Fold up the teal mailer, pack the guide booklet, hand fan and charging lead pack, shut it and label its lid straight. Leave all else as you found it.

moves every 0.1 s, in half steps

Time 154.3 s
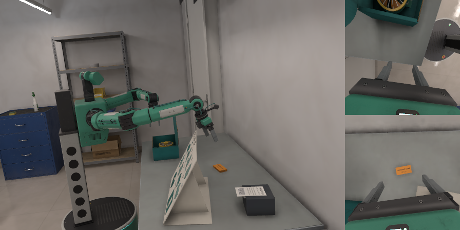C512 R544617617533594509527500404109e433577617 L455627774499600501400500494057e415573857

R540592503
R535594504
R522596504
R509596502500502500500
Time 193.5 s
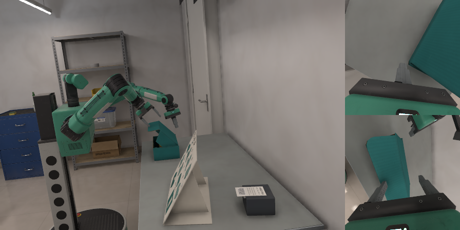C512 R461604707559581503581441504090e422529618 L498627745522596485407516468000e410557804

L534514408525538526500e569550332
L525520414522532524500e552558334
L511530426515522516500e534554365
L497538440510514507500
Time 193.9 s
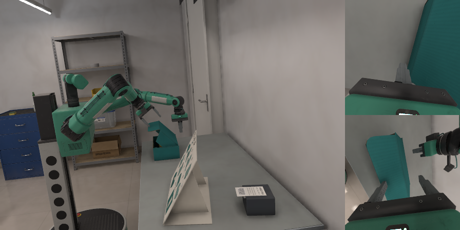C512 R461604707559581503581441504090e422529618 L504632726501600497400501492000e421567772

L488542453506506502500
L483544460
L482546461500500500500
L482538467
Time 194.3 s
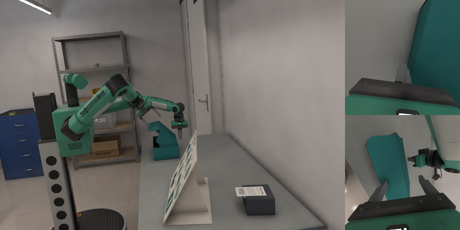C512 R461604707559581503581441504090e422529618 L501642716500600500400500495000e422573764

L489520482
hold
hold
hold
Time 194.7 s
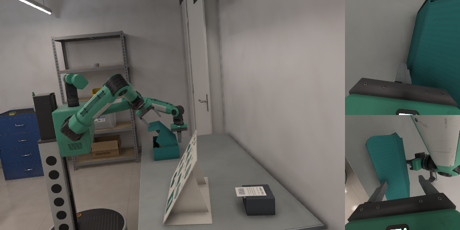C512 R461604707559581503581441504090e422529618 L500644714500600500400500495000e422574763

R500512497 L494498501
R501526496 L492498497
R503534492500498500500 L492498494500498500500
R504534491 L490498493
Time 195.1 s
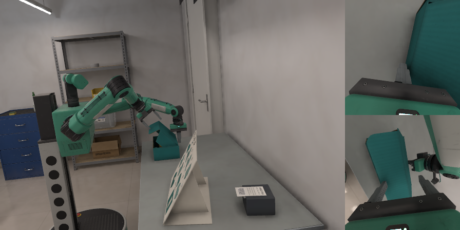C512 R461609706559581504581441504090e424531617 L499645713500600500400500494000e422574764

R504534491 L490498493
R503532492498498499497 L492498494
R508532496
R514532498498500499493e513516510
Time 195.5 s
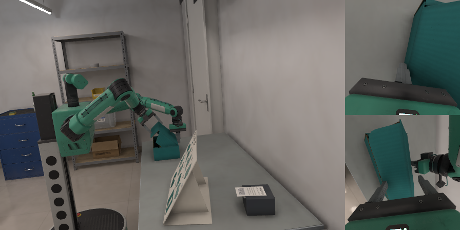C512 R463616705558581504581441505079e426535617 L498644712500600500400500494000e422574764

R514532501e513516512
R513530502500500500490e514518511
R509532502501500498500
R504532501499500494488
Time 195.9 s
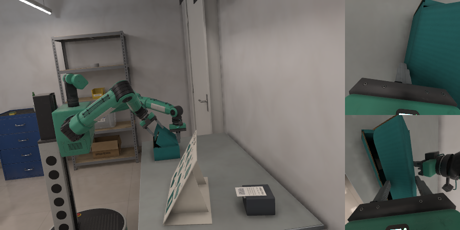C512 R465622705558581504581442505069e428538619 L498644712500600500400500494000e422574764

R494532501500500490500
R490530500501500486500 L496498502
R490530500500500480500
R490530500500500477500
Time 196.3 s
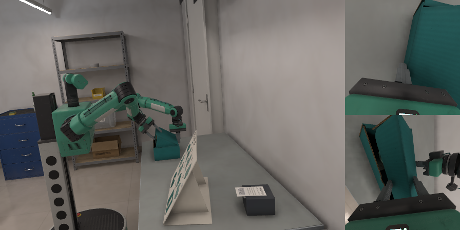C512 R463629705568573504573432505058e431541622 L498645712500600500400500494000e422574764

R492530501501500478500
R492528501502500481500
R493518502501500488500
hold
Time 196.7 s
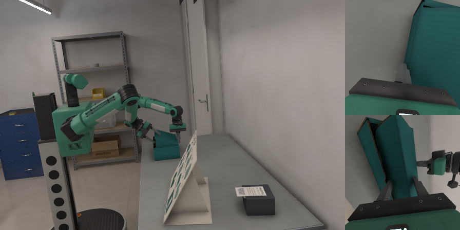C512 R462633705576565505565424504058e434544627 L498645712500600500400500494000e422573764

hold
R493500500498500516507e494492491
R487500500497500530512
R483498500498500539500
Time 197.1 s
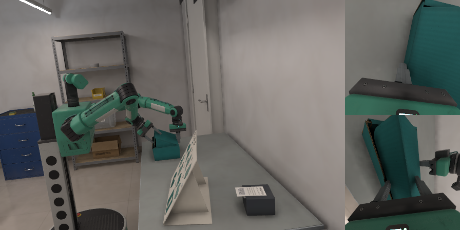C512 R461633704566575504575434505068e433542625 L498644712500600500400500494000e422573764

R480500500497500540505
R479506502498500539500
R479510502498500539500e502512484
R479518502498500539500e507518490
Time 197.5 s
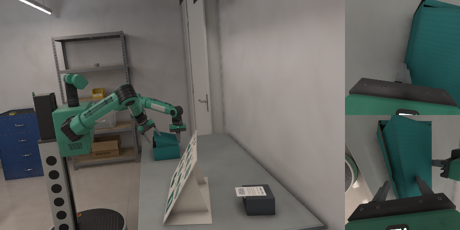C512 R458634704546589503589454506074e432543620 L498645712500600500400500494000e422573764

R482524501498500536500e512528494
R484528501499500532500e515532496
R489528502499500524500
R493524502499500514500
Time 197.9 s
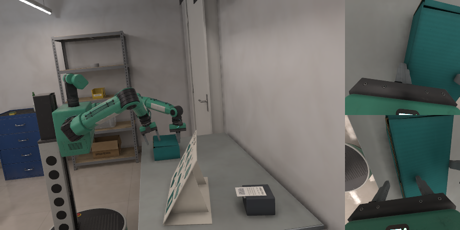C512 R455640704523597501597477506074e434548619 L498644712500600500400500494000e422573764

R496518502500500507500
R496510502499500504500
hold
R497502500
hold
R497498500 L499494502
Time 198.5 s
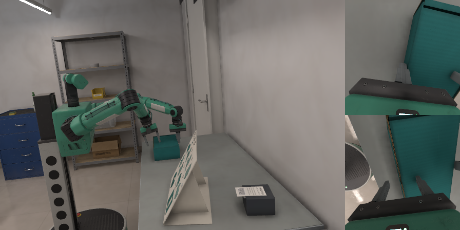C512 R455642704521598501597479506074e435550619 L498644712500600500400500494000e422573764

R497480500 L502476501
R499456502500500500500 L505452504e496482485
R500426503502498497500 L506422509e494470488
R506406502506496492497 L498406519500498500510e490460503
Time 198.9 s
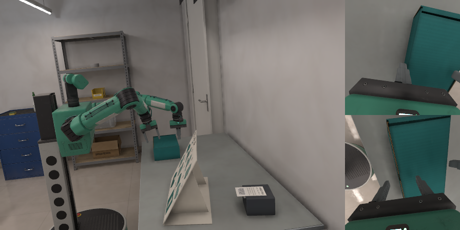C512 R455634704522598502597478507074e433547617 L499635712500600500400500494000e421569763

R523402500512492481500 L470420540500498500507e486448552
R540406497519486472496 L437448560500498500500e478438596
R548412499524482465500 L420470573500498500500e469442614
R552414497525482464497 L415482574500496500506e463450610
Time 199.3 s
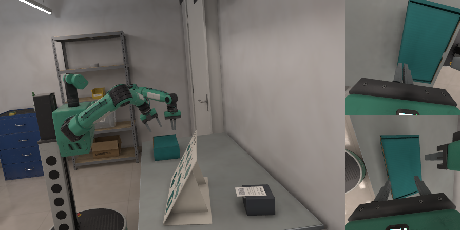C512 R463614704538591517591460511067e426541606 L489623723500600500400500492004e416556780

R554416495526482462500 L413486572e459458604
R551416496526482462496 L413488572500496500503e454466598
R551414496526482462500e474516441 L414486575e449470594
R548414496526482462496e476522445 L412488574500496503503e446476589
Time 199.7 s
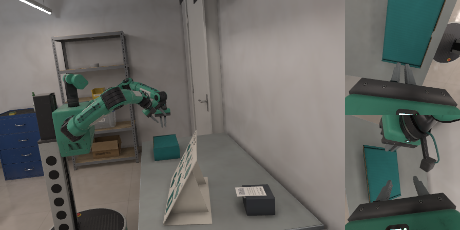C512 R474597703557573539575435512060e420543592 L471621738501600500401501490012e406546802

R548412496527482460500e481528448 L412486574e444478585
R549412494527482460496e485534454 L414488575500496503500e439482582
R548412493528482463500 L415488574e436486579
R545414494526482465500 L415488574502496501506e430490577
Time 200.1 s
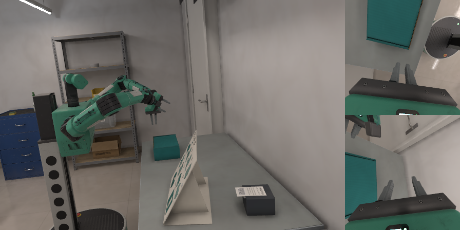C512 R485578702567546559553415506052e416549582 L453618753500600500401500487015e392542820

R534430495520486470500 L413486572e425496576
R524448495515490476500 L412486574500496500500e421502576
R511472498510494487500 L414488575e418508573
L414488575500496503505e414512568
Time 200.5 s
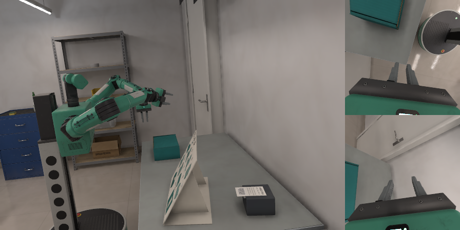C512 R491567701568527569537407500052e415554578 L436615768501600499401501485021e374541836

L413488572e412518564
L417488570502496501500e409524562
L431490558e424526548
L448492543e445524534
